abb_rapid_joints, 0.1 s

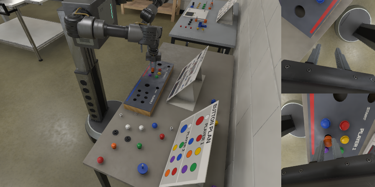R joints 84 -8 -111 86 -70 -5 84, 440 38 103, 0 0 -100, 98 18 0, 21. L joints 94 22 -118 136 -69 -17 131, 342 180 152, 1 0 -100, -94 -34 -1, 40. Torso joints 884. Base. Camera 627 -1048 907, -18 69 -70, 97 25 -1
T_ROB_R: MoveAbsJ [84.2,-7.9,-110.6,86.4,-70.1,-4.6,84.0], vmax, fine, tool0;
T_ROB_R: g_MoveTo 20.8;
T_ROB_L: MoveAbsJ [93.5,21.6,-118.4,136.3,-68.6,-17.0,130.7], vmax, fine, tool0;
T_ROB_L: g_MoveTo 40.3;
Set_torso [883.6];
Set_base [0.0,0.0,0.0];

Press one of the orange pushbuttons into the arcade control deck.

T_ROB_R: MoveAbsJ [83.4,-8.1,-111.1,85.7,-69.6,-5.2,83.6], vmax, fine, tool0;
T_ROB_R: g_MoveTo 0.3;
